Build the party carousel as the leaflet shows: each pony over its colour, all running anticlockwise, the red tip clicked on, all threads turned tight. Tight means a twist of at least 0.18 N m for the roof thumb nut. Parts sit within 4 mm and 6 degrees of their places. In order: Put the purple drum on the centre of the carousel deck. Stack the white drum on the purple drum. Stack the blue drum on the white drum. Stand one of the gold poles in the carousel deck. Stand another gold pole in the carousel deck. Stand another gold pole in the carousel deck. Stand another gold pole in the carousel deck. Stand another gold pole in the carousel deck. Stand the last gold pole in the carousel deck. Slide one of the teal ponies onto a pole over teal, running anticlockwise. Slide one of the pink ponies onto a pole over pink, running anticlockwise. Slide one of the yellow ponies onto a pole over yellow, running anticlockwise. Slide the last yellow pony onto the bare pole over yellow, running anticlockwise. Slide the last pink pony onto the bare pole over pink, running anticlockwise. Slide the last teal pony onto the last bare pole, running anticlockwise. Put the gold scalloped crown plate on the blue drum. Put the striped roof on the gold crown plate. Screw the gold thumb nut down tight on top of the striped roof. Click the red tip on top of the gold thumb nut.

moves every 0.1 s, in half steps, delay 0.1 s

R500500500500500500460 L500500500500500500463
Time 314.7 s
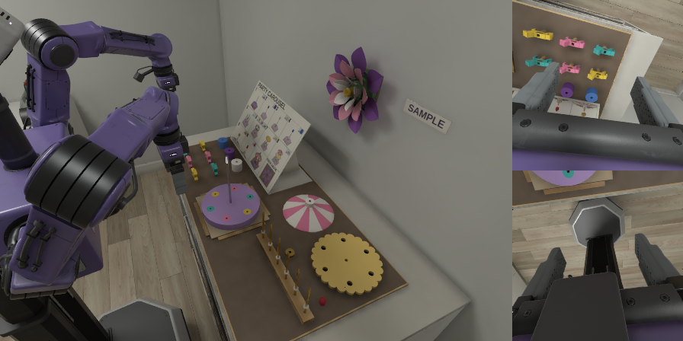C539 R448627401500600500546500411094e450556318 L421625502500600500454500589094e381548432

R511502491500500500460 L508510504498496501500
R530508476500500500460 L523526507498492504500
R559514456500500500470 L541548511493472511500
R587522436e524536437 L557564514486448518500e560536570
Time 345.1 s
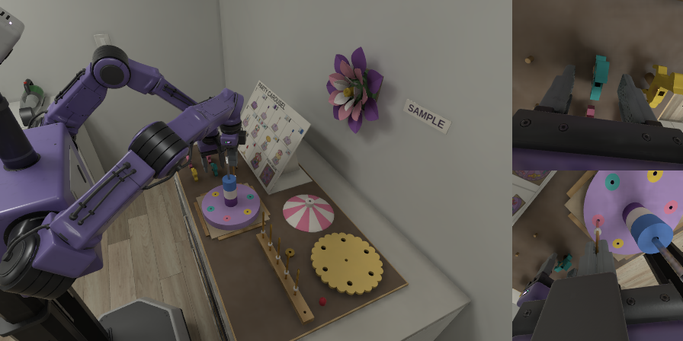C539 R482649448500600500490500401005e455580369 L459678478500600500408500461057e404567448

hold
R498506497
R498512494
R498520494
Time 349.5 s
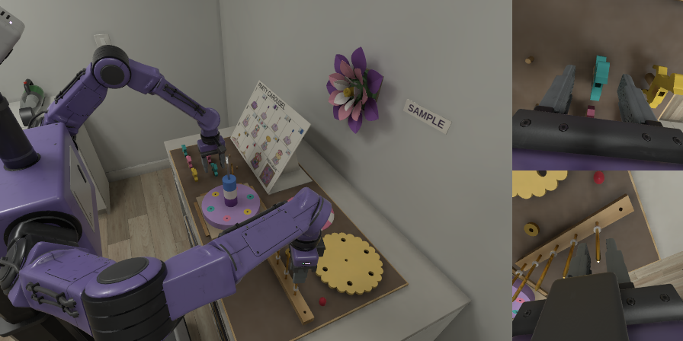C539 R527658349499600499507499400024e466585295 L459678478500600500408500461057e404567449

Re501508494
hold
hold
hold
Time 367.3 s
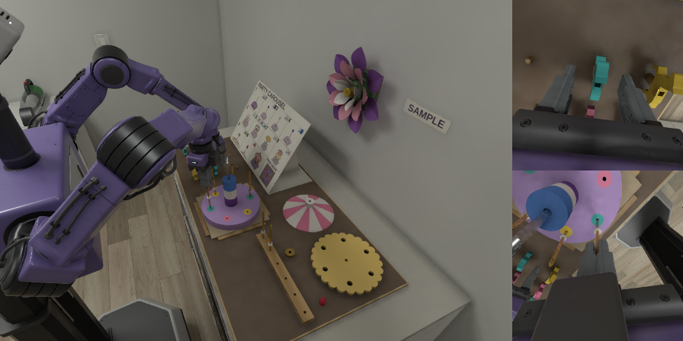C539 R463650422500600500472500404005e457564344 L459678478500600500408500461057e404567448

R503528500
R501528502
R500524500
R500514500
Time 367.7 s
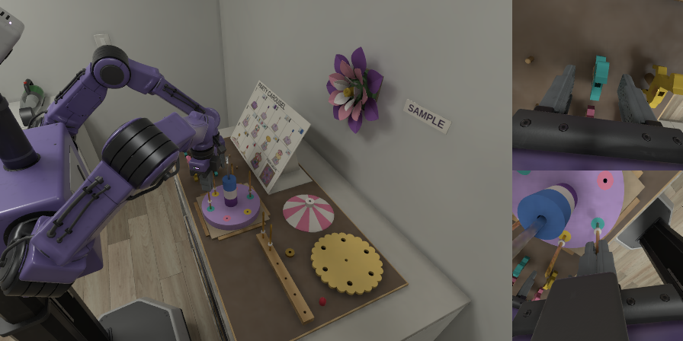C539 R463655422500600499472499404005e457566346 L459678478500600500408500461057e404567448

R500506500
R500502500
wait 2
R500502500500500500519
hold
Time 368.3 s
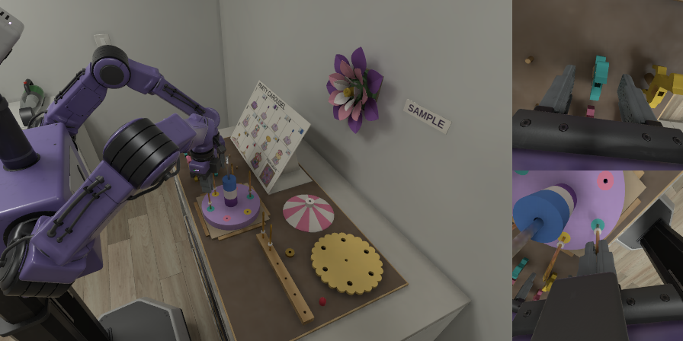C539 R463656422500600500472500404005e458566346 L459678478500600500408500461057e404567448

hold
hold
R500486500
R500464500e496492488
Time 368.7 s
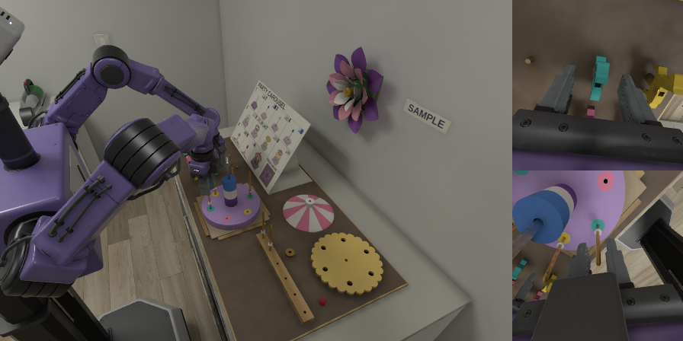C539 R463656422500600500472500404024e458566346 L459678478500600500408500461057e404567448

R502438499e491484479
R505420493e487480474
R525414480e490478462
R552418459e499484447
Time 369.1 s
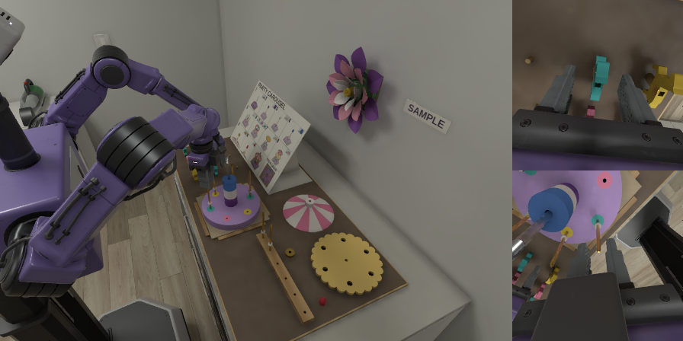C539 R464647422500600500472500404024e456564343 L459678478500600500408500461057e404567448

R582432436e508494433
R602448417e516506426
R613468408e520516425
R618484404e524524430
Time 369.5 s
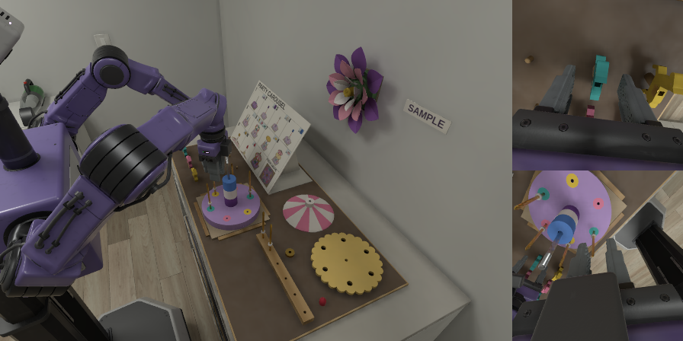C539 R476634412500600500472500404024e457562332 L459678478500600500408500461057e404567449

R616506405e527530438
R615528407e529538444
R607554413e531544455
R596576424e533550464
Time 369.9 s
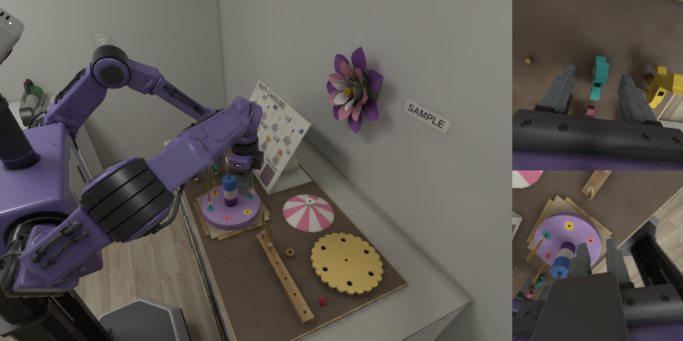C539 R497633395500600500472500404024e462567320 L459678478500600500408500461057e404567449

R572592443e530550476
R542598467e526544487
R516590485
R503576498
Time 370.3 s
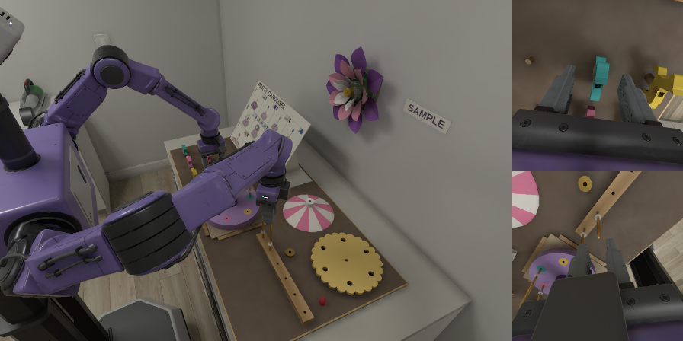C539 R511648384499600500472500404024e467576315 L460678478500600500408500461057e404567448

R500552500
R500528500
hold
hold
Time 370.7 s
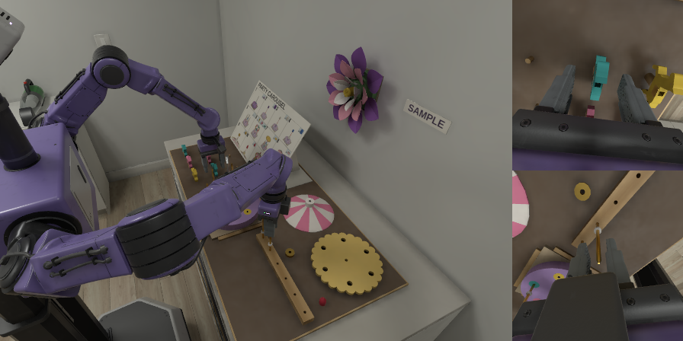C539 R512659383500600499472499404024e470579315 L459678478500600500408500461057e404567448

hold
R498498501500500500476
hold
hold
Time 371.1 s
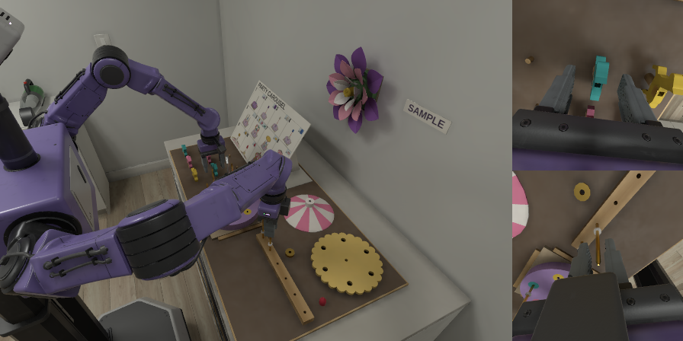C539 R512659383500600500472500404006e469579315 L459678478500600500408500461057e404567448

R500500500
R500496500
R500478500
R500458503
R501444512e492486503
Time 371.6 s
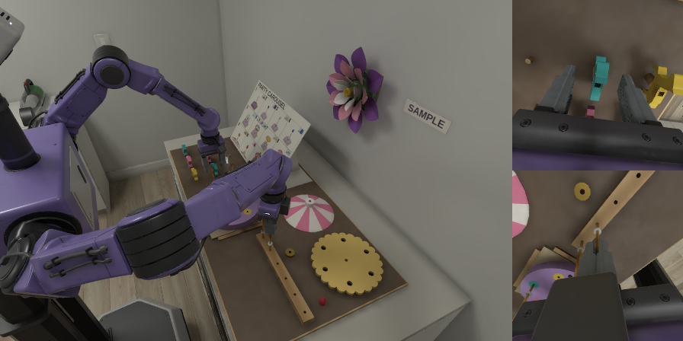C539 R512658383500600500472500404005e469579315 L459678478500600500408500461057e404567448

R504442528
R506454562
R499468595
R476482615e500496594
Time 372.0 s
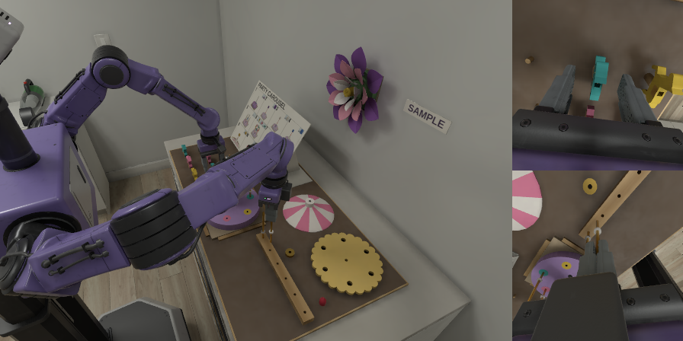C539 R512648388500600500472500404005e468576319 L459678478500600500408500461057e404567448

R448492618e493494585
R423500602e486490567
R412508585e482488555
R427514565e486492544
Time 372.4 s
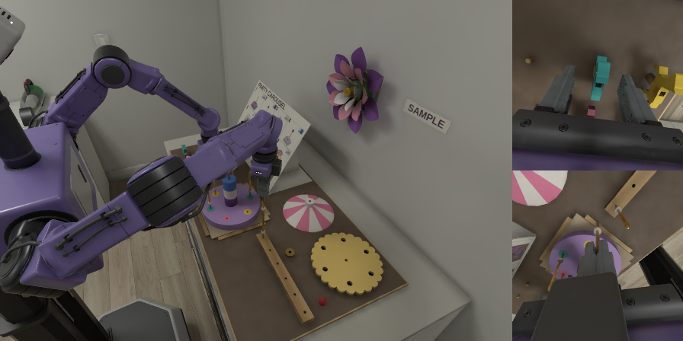C539 R505646409500600499472499404005e467575336 L459678478500600500408500461057e404567448

R450518550e492500535
R475514530
hold
R498502501
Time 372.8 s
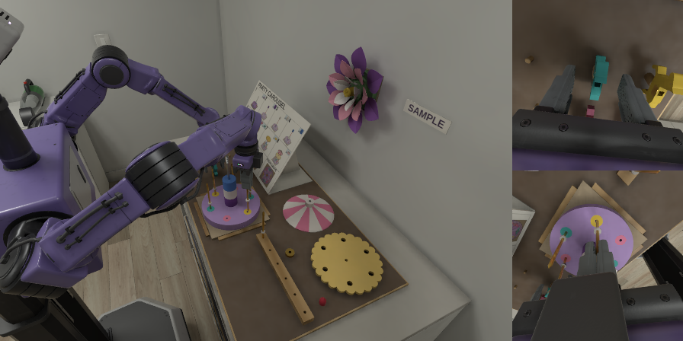C539 R494649418500600499472499404005e465574343 L459678478500600500408500461057e404567448

hold
hold
R499506498
R499516498
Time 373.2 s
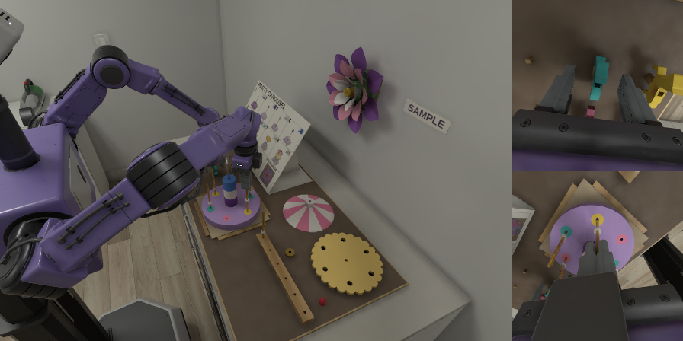C539 R494649419500600500472500404005e465574343 L459678478500600500408500461057e404567448

R499524498
R500528497
R499528498
R500524500
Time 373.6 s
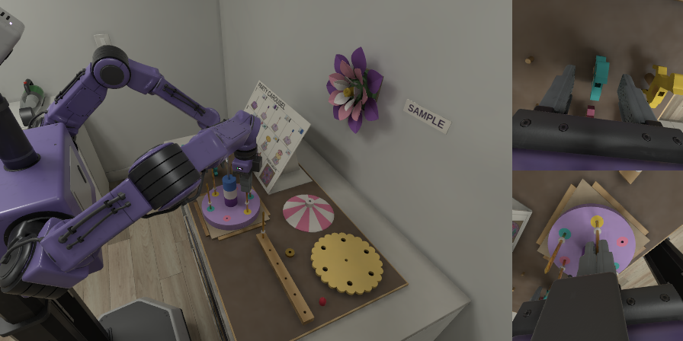C539 R494652418500600500472500404005e466575343 L459678478500600500408500461057e404567448

R500516500
hold
hold
hold
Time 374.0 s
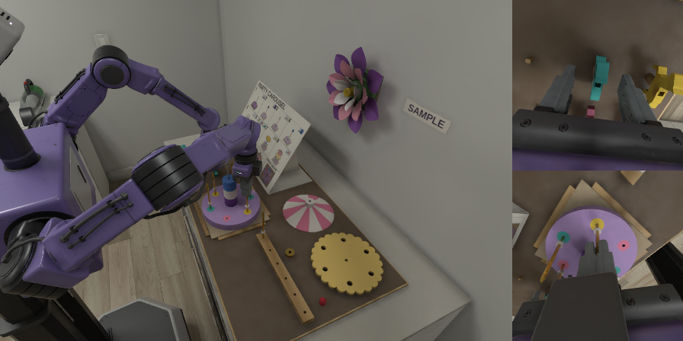C539 R494656418500600500472500404005e466576343 L459678478500600500408500461057e404567448

R500500500500500500519
hold
hold
hold
R499488498
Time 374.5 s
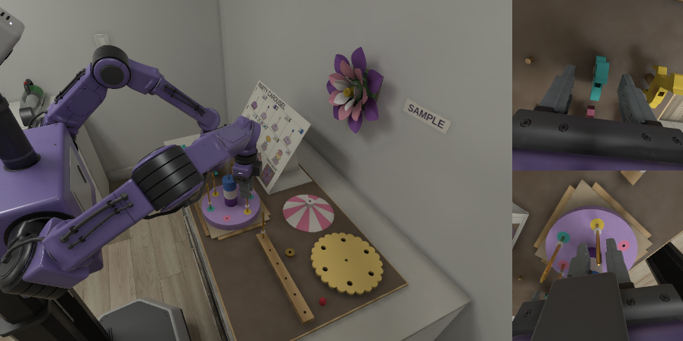C539 R494656418500600500472500404024e466576343 L459678478500600500408500461057e404567448

R499468498
R500446500e493484491
R500432497e490480490
R509434483e492480481
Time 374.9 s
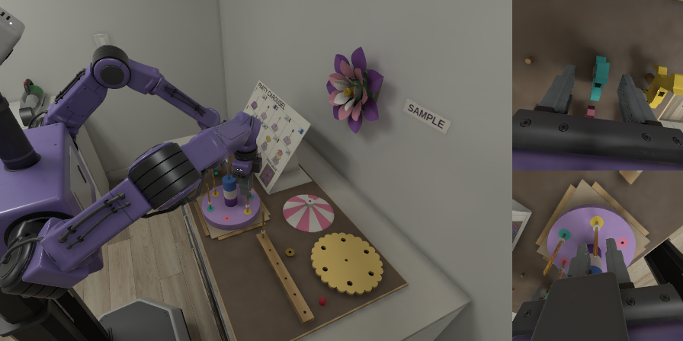C539 R494651418500600500472500404024e465574343 L459678478500600500408500461057e404567448

R520452461e497484464
R538476432e505494442
R551500406e512502424
R555516398e512510422
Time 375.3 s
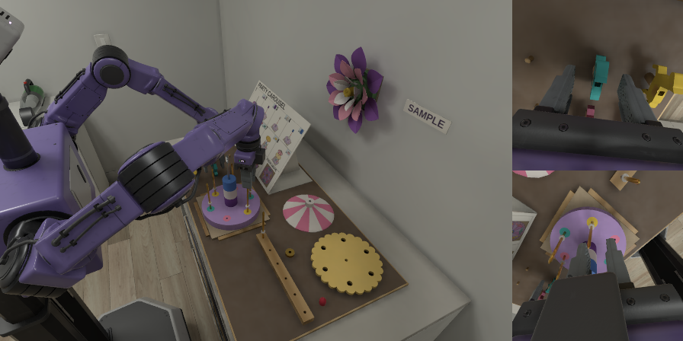C539 R497642412500600500472500404024e465571336 L459678478500600500408500461057e404567449

R546530410e512516432
R532546437
R516564469
R505570491
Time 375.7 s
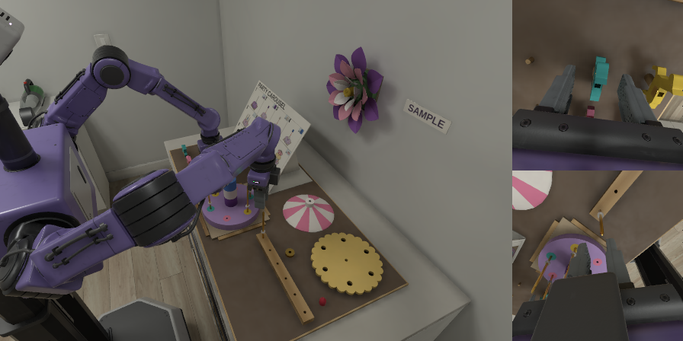C539 R506646396500600500472500404024e467574324 L459678478500600500408500461057e404567448

R502564499
R500546500
R499524498
hold
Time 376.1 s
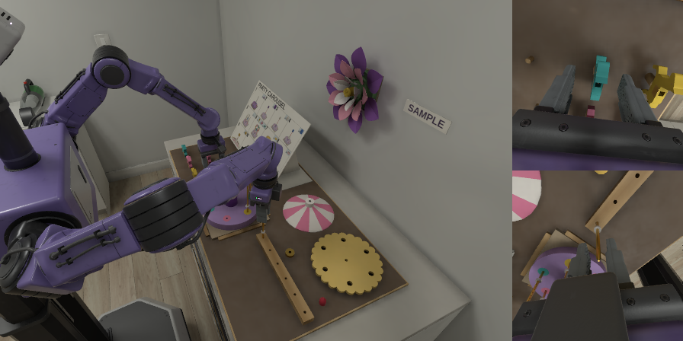C539 R507658395500600499472499404024e469577324 L459678478500600500408500461057e404567448

hold
hold
hold
R500500500500498500476
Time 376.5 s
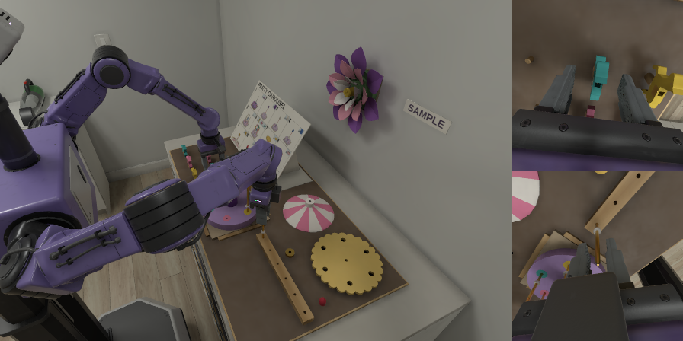C539 R507659395500600500472500404024e470578324 L459678478500600500408500461057e404567448

hold
hold
hold
R500486500e501500494
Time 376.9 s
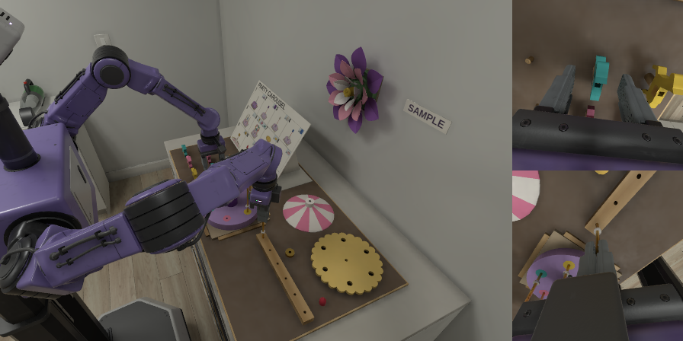C539 R507659395500600500473500404005e470578324 L459678478500600500408500461057e404567448

R500464503e495492494
R495444507e489482496
R483436514e484474502
R455444528e481468508
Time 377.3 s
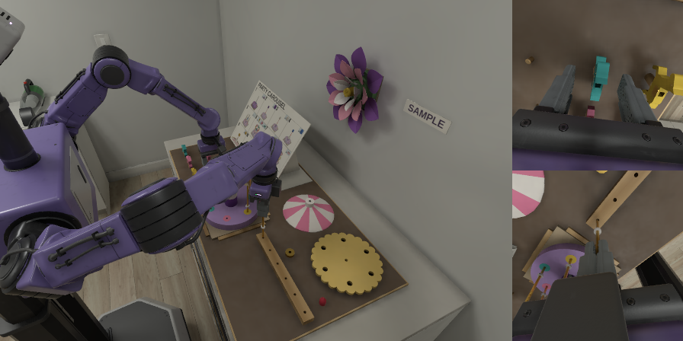C539 R506652395500600500473500404005e469577324 L459678478500600500408500461057e404567448

R421460545e476466519
R393480559e475464530
R381496566500502500500e474468538
R392510560e481476540
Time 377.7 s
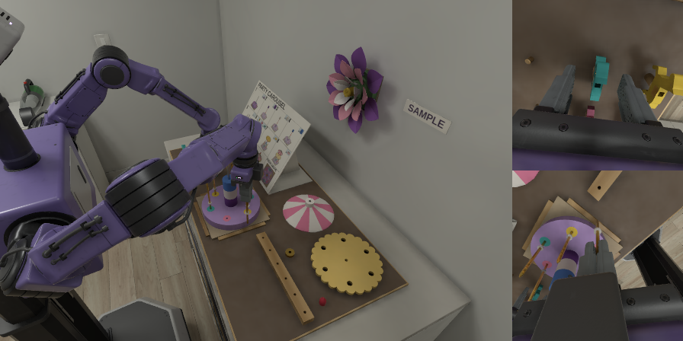C539 R492646403500600499473500404005e465570326 L459678478500600500408500461057e404567448

R418518544e486488534
R451518526
R476512511
R492504503
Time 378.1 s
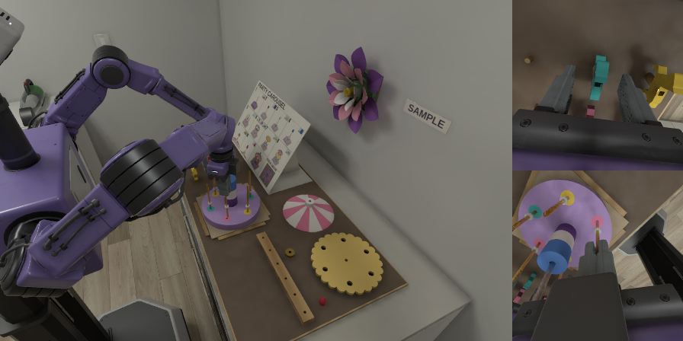C539 R478648411500600499472500404005e462567333 L459678478500600500408500461057e404567448

hold
hold
R500506500
R502516499
R502524499
